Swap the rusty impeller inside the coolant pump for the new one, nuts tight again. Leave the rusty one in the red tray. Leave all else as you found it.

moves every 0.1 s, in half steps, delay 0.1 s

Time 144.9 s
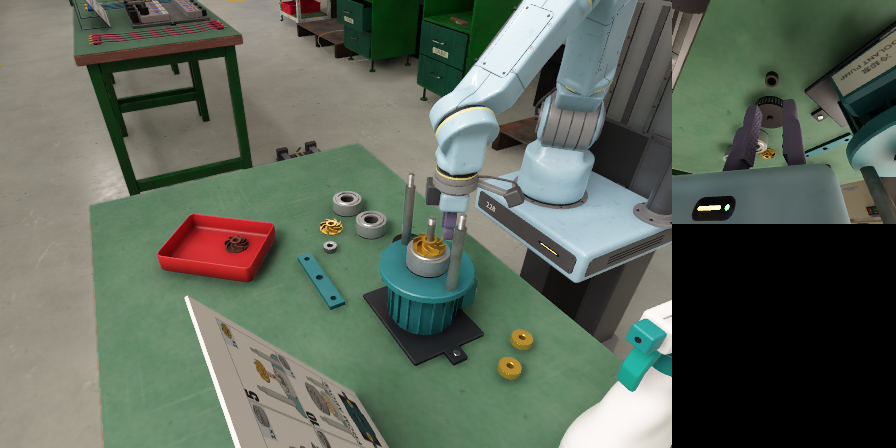C535 R547619408500600500490500401024e601512437

R500530504502498501500
hold
hold
hold
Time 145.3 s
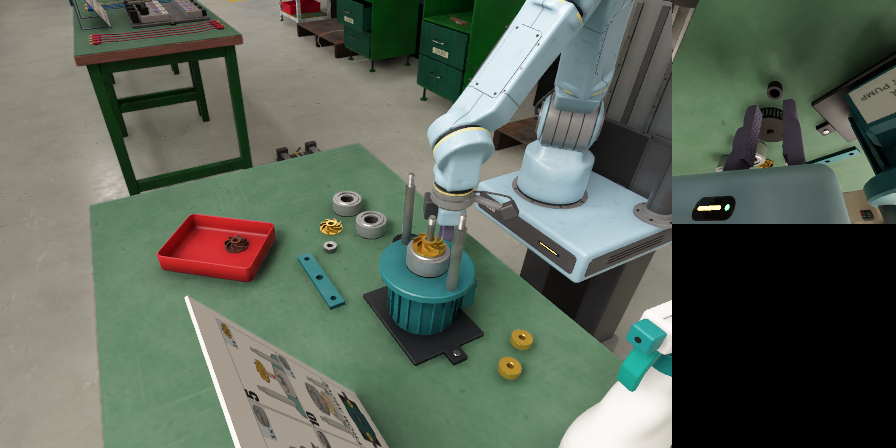C535 R547624409500600500492500400024e597515434

hold
R501522498
R501542498
R499544502
R500530506
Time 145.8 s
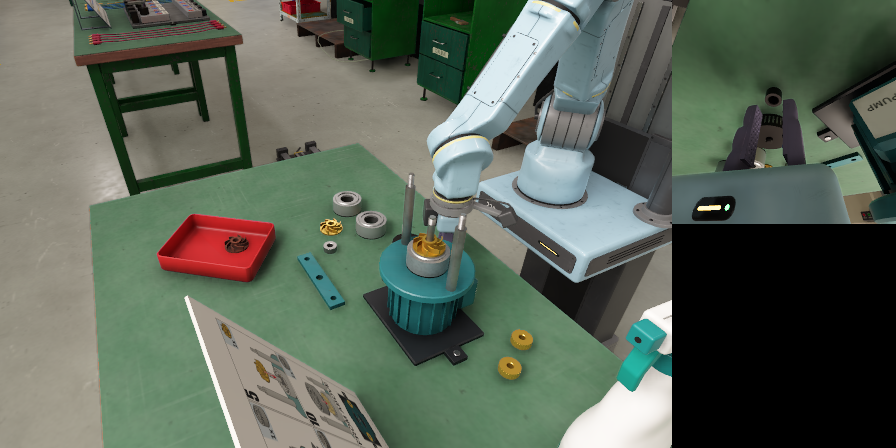C535 R547629408500600501492501400024e595517432

R500516504
R502506501
hold
R500500500498500499475
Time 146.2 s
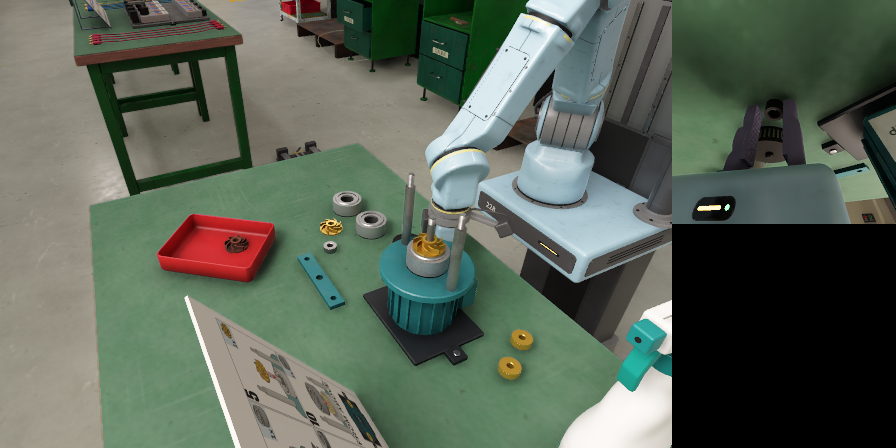C535 R547633409500600500492500400024e593518431

hold
R499500502500500500500
hold
R500500500
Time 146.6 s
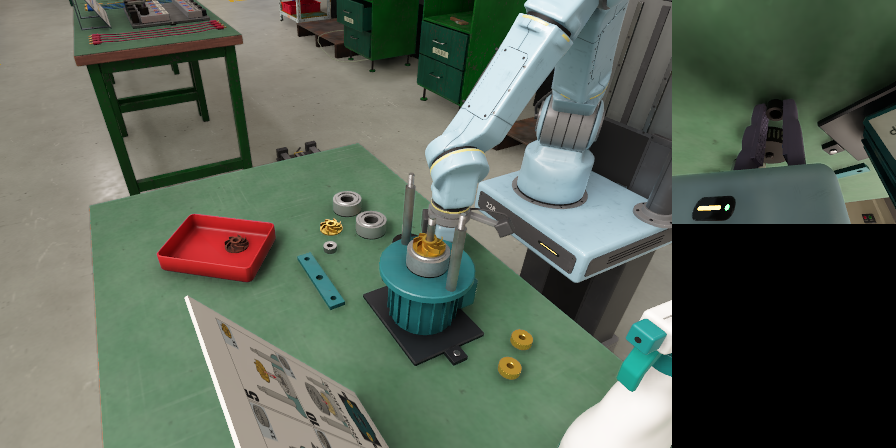C535 R547633409500600500492500400017e593518431

hold
hold
hold
R500480500
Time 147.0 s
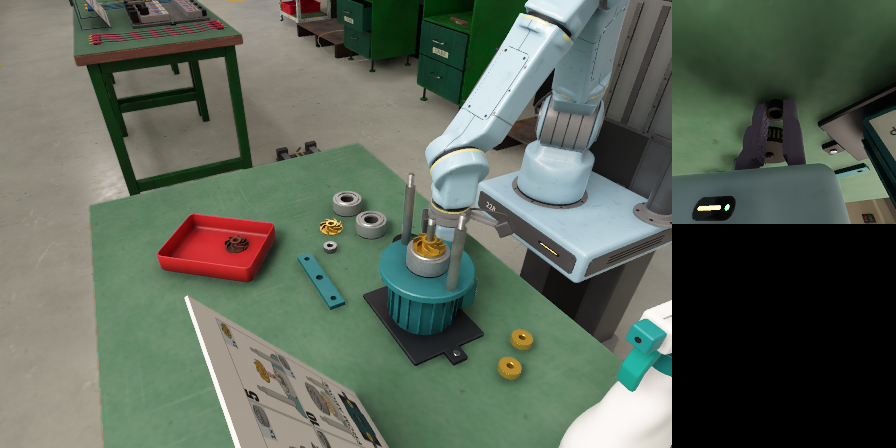C535 R547633409500600500492500400016e593518431

R498456499500502500500
R497426497500510500500
R497408492500518500500
R495400490500528500500
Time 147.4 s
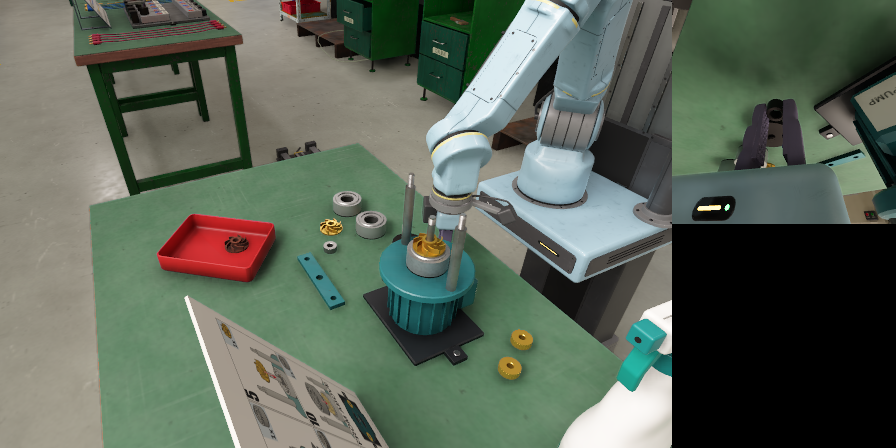C535 R547624409500600500488500401016e597514435

R492398486500536500500
R490396481500542500500
R489398474500546500500
R482404463500550500500
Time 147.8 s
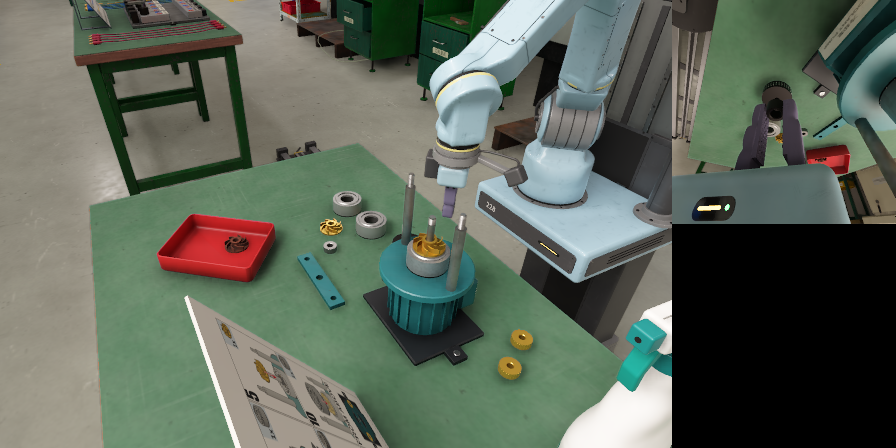C535 R545602406500600500464500407016e606508441

R476416452500554500500
R467432436501556498500
R459450422501556498500e482542431
R453476411500552500500
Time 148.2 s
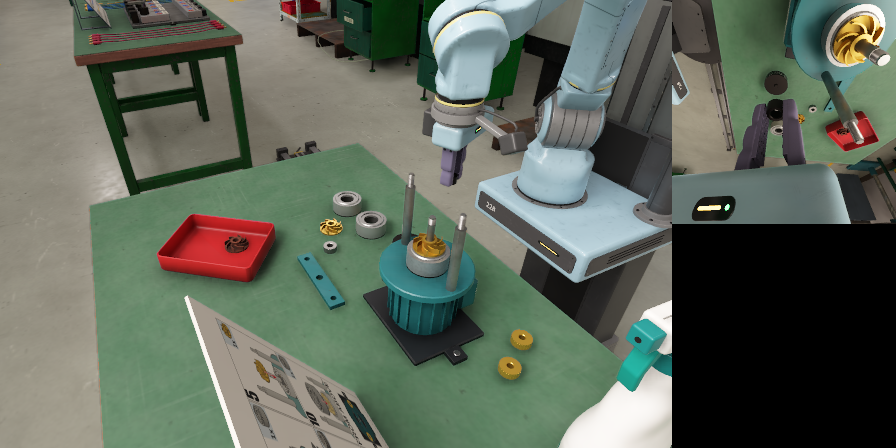C535 R541583396500600500431500428016e607510438

R457498413499544502500
R465518435500530500500
R477526459500518500500
R488520480
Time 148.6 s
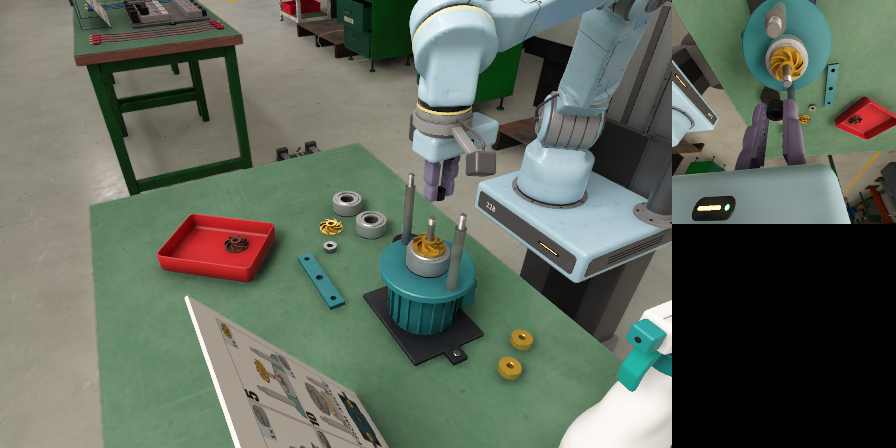C535 R532580380500600500411500454016e600521423

R496508494499504502500
R500502500
hold
R500502500
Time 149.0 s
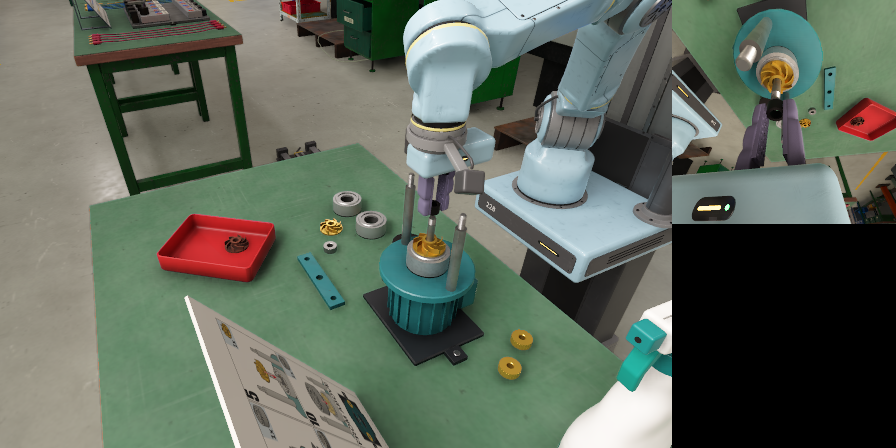C535 R531583377499600500410500457016e599524421

R500508500
R502518501
R503524499
R501528498
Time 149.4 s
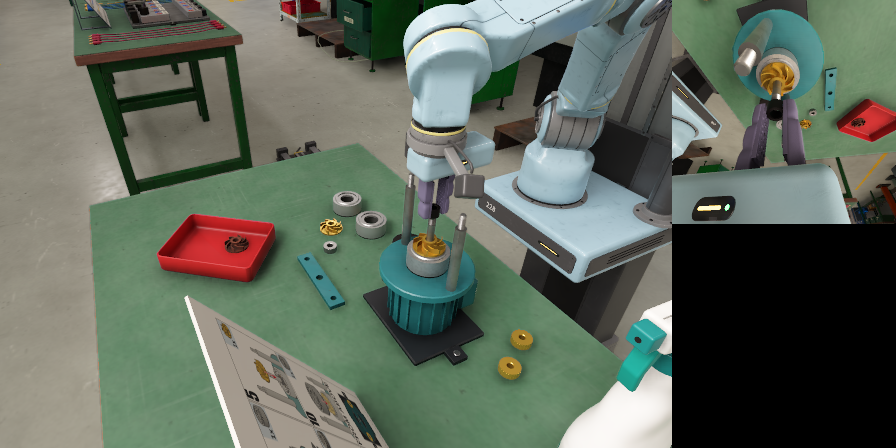C535 R531585377500600500410500457016e599524420

R500536500
R500540500
R500532500
R500520500
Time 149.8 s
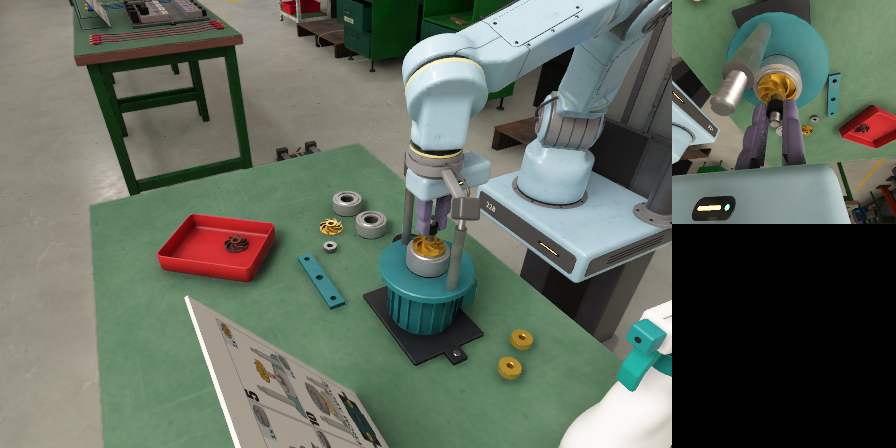C535 R531592377500600500410500457016e599526418

R500508500
R500504500
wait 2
R500504500501500498510
R500504500501500498508
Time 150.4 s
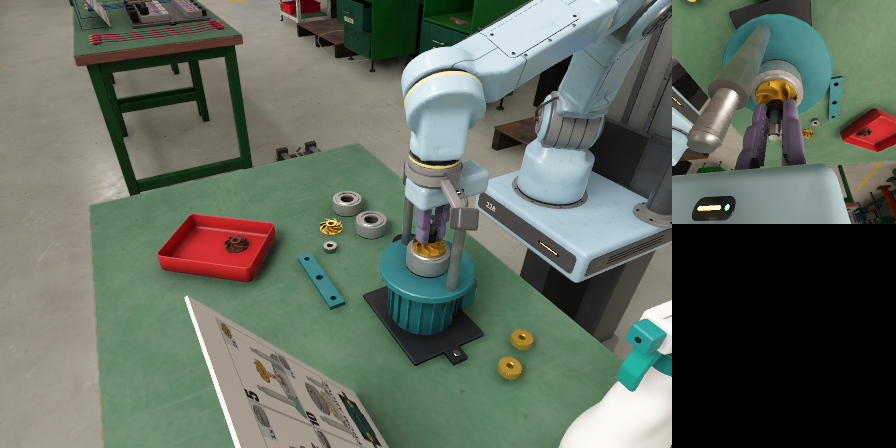C535 R531595377499600500410500457016e599526418

hold
hold
hold
hold
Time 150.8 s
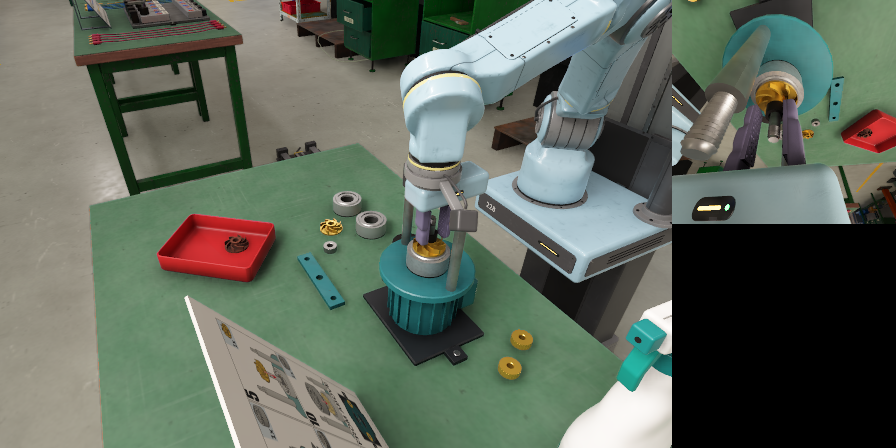C535 R531595377500600500410500457024e599526418

R498484499
R496466499
R496440500
R493422506500500500540
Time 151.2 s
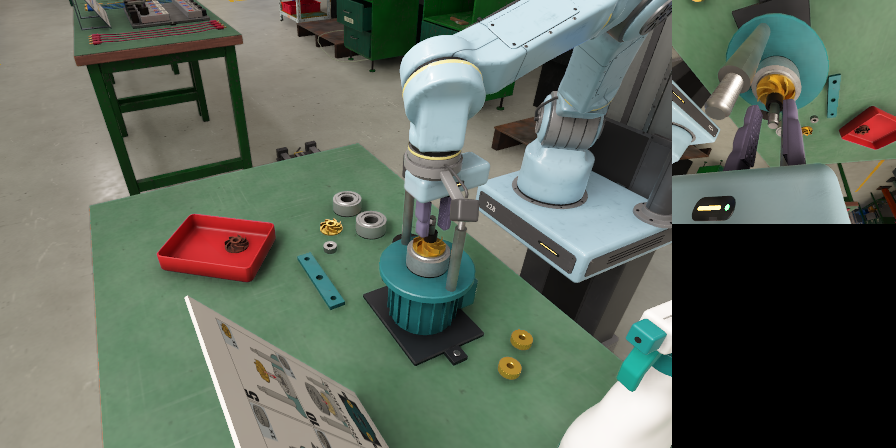C535 R530590377500600500410500457024e599526419

R487420527500500500540
R479432550500500500540
R467454573
R459476589
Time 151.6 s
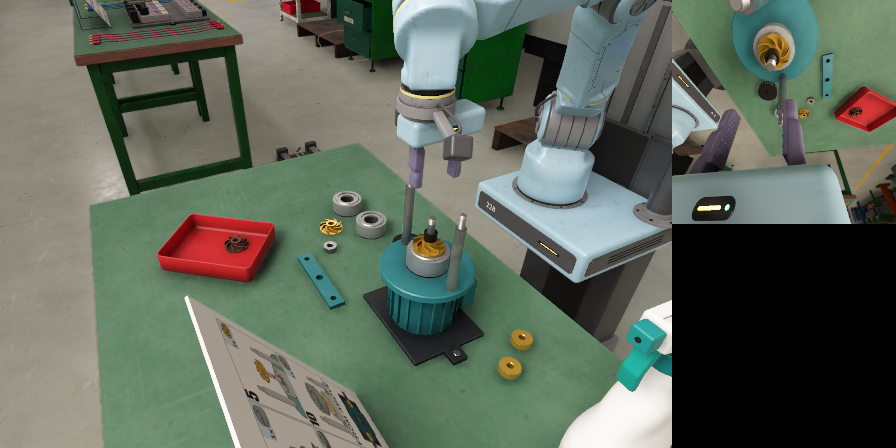C535 R527574384500600500410500457057e597521425

R457494599
R457506599
R458518597
R458526593e480494524
